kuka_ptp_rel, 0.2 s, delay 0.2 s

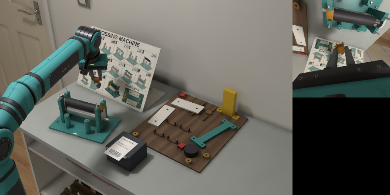R joints 8 -9 97 7 75 -24, 620 -56 226, 30 7 -95, -25 97 -1, 21. Base. Camera -660 -690 1117, 77 26 -58, 29 -96 -3

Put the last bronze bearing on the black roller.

PTP_REL {A1 -6.11, A2 -0.84, A3 1.64, A4 -3.83, A5 -0.54, A6 11.88}
GRIP(0.4)
